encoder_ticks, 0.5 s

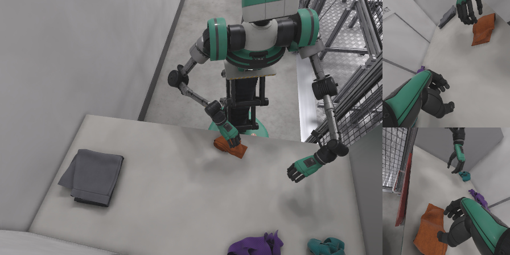R joints 6 44 -15 126 50 -67 -6, 413 -159 924, 5 5 -100, 75 66 7, 43, tips 15 18 124, 21 76 125, 4 76 125, -13 76 122, -28 78 109. L joints 56 19 -34 57 71 -74 -64, 618 114 930, 12 -3 -99, -23 97 -6, 34, tips 15 -22 124, 21 -71 125, 4 -71 125, -13 -72 122, -28 -74 109. Torso joints 321. Base. Camera 908 -317 1950, -49 -4 -87, 5 100 -8
2115,2554,1874,3477,2622,1290,1984,43,15,18,124,21,76,125,4,76,125,-13,76,122,-28,78,109,2683,2262,1657,2702,2852,1207,1315,34,15,-22,124,21,-71,125,4,-71,125,-13,-72,122,-28,-74,109,321,0,0,2048

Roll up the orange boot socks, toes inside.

2194,2548,1806,3420,2641,1206,1952,58,15,10,124,21,83,125,4,84,125,-13,84,122,-27,85,109,2683,2262,1657,2702,2852,1207,1315,34,15,-22,124,21,-72,125,4,-72,125,-13,-72,122,-28,-74,109,321,0,0,2048
